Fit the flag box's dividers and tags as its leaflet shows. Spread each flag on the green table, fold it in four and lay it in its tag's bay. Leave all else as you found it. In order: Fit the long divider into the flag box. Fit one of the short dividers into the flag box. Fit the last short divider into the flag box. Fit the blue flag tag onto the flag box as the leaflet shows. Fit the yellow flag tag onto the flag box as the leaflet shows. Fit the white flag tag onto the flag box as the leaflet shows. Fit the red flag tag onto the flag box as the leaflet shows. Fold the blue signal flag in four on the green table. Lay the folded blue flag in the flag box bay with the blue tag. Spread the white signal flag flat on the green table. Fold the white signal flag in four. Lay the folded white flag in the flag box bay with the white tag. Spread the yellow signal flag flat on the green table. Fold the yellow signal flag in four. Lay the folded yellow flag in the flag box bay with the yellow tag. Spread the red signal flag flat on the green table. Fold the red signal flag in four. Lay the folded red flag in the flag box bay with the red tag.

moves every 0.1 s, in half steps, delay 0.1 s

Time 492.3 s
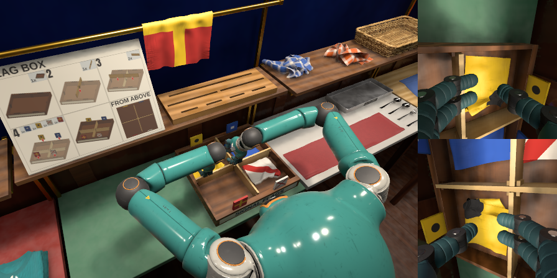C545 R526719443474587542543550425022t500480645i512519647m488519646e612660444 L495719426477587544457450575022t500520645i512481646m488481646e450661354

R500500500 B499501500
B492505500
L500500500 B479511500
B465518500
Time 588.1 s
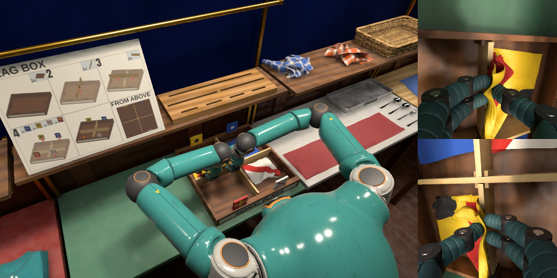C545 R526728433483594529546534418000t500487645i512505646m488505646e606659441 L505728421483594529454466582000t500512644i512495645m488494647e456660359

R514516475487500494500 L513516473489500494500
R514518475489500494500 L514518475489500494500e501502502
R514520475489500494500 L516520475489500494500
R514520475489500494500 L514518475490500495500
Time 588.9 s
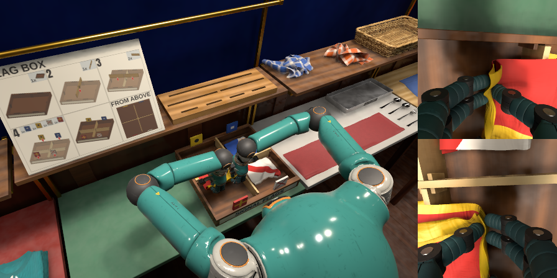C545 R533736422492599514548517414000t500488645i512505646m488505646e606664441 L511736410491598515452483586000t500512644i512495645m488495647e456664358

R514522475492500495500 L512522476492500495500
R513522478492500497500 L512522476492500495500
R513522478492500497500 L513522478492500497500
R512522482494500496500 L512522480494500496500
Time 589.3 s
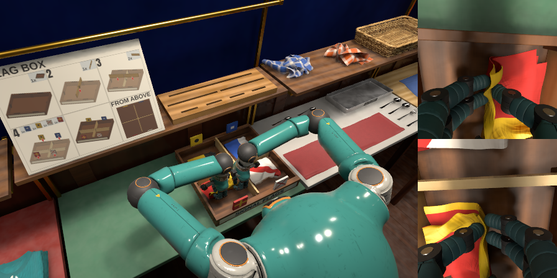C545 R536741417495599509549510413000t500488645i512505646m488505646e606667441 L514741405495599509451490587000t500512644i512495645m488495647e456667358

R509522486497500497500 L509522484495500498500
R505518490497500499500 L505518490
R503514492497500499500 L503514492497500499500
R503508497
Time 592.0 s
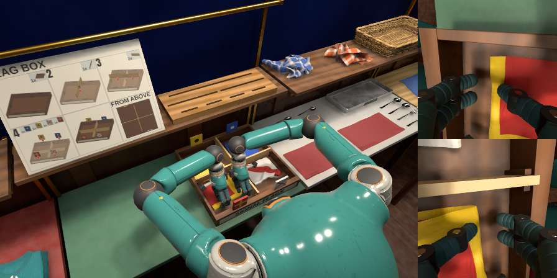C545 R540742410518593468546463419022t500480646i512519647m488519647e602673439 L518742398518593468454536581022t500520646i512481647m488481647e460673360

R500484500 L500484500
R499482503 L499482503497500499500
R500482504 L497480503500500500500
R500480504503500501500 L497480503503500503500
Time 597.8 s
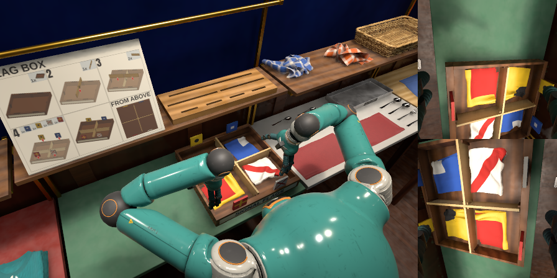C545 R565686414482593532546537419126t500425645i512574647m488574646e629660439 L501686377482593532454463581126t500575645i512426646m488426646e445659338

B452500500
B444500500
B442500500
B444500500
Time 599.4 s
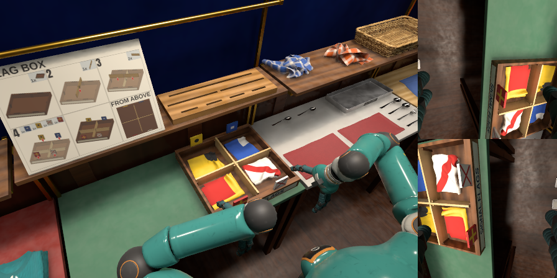C545 R585686379482593533545537419126t500425645i512574647m488574646e648660405 L521686342482593533454463580126t500575645i512426646m488426646e465659304

hold
hold
hold
hold
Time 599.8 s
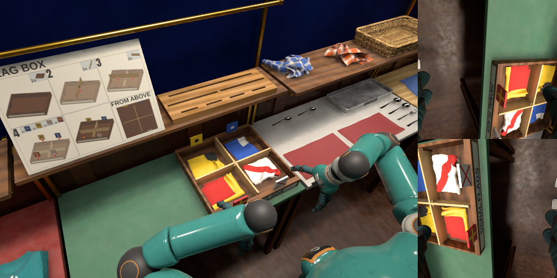C545 R585686379482593533545537419126t500425645i512574647m488574646e648660405 L521686342481593533454463580126t500575645i512426646m488426646e465659304

hold
hold
hold
hold
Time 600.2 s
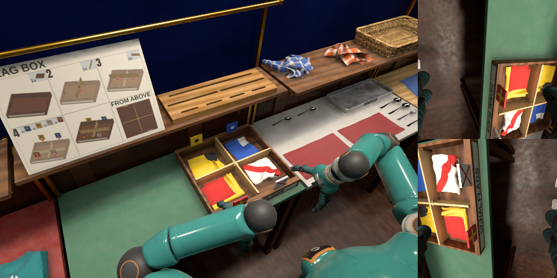C545 R585686379482593533545537419126t500425645i512574647m488574646e648660405 L521686342481593533454463580126t500575645i512426646m488426646e465659304

hold
hold
hold
hold
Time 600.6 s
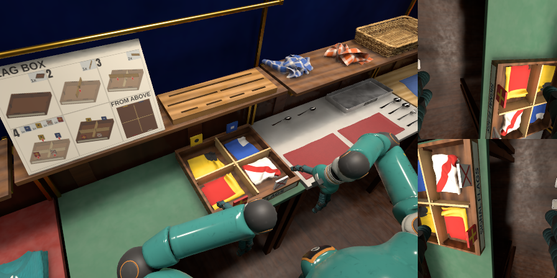C545 R585686379482593533545537419126t500425645i512574647m488574646e648660405 L521686342481593533454463580126t500575645i512426646m488426646e465659304

done
